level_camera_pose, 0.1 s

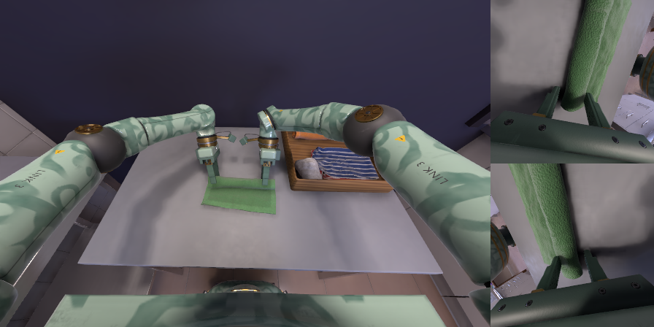R 71 509 326, -5 84 -53, 4 54 84, 44. L -112 508 333, 13 84 -54, -3 -54 -84, 47. Base. Head 0 52. Camera 1337, 0 79 61, 100 0 0
R518627332495584447504554584044 L472627333513584446497446416047 B500500500 E500500

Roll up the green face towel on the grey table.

R518628331495584446504554584043 L472628332513583446497446416044 E501500
